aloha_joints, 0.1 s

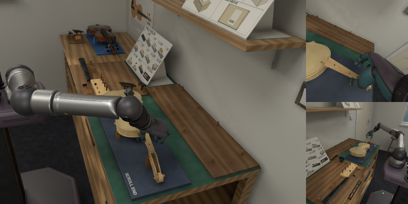R joints 84 77 88 49 -47 73 -29, 502 -467 145, 1 28 -96, 100 -4 0, 45, tips 15 17 124, 23 77 125, 7 77 126, -10 40 66, -22 39 60. Torso joints 626. Base. Camera 169 -1175 775, 36 78 -52, 92 -37 8
[1.459, 1.349, 1.543, 0.856, -0.826, 1.273, -0.511, 0.47, 0.015, 0.017, 0.124, 0.023, 0.077, 0.125, 0.007, 0.077, 0.126, -0.010, 0.040, 0.066, -0.022, 0.039, 0.060, 0.626, 0.000, 0.000, 0.000]

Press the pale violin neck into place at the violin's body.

[1.457, 1.347, 1.544, 0.851, -0.825, 1.277, -0.512, 0.47, 0.015, 0.017, 0.124, 0.023, 0.076, 0.125, 0.007, 0.077, 0.126, -0.010, 0.040, 0.065, -0.021, 0.039, 0.060, 0.626, 0.000, 0.000, 0.000]
